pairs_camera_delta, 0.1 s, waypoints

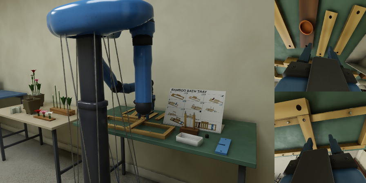R 46 189 1394, 1 99 17, 88 7 -47, 56. L 106 149 1665, 1 99 16, 86 7 -50, 56. Base. Camera 1306, -2 -99 -17

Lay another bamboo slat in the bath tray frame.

R: position x=+79 y=-10 z=-11 rotation rx=-0.3 ry=-2.9 rz=-0.8 | L: position x=+18 y=+12 z=+4 rotation rx=+0.3 ry=+0.8 rz=-0.4 | base forward=+0 left=+1 turn_left=+0.0
